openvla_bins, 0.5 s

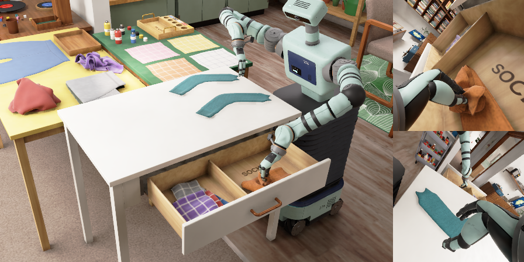R 216 -293 2083, -2 84 55, 7 55 -83, 56, tips 13 5 105, 18 73 105, 3 74 105. L 279 190 1743, -1 84 55, 72 -37 59, 1, tips 12 -30 106, 17 -43 106, 2 -43 106. Base. Camera 1853, 2 -84 -55

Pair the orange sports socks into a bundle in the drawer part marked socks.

128 128 128 128 128 128 179 128 128 128 128 128 128 128 128 128 139 121 137 130 128 129 0 128 128 128 128 128 128 128 128 128 128 128 128
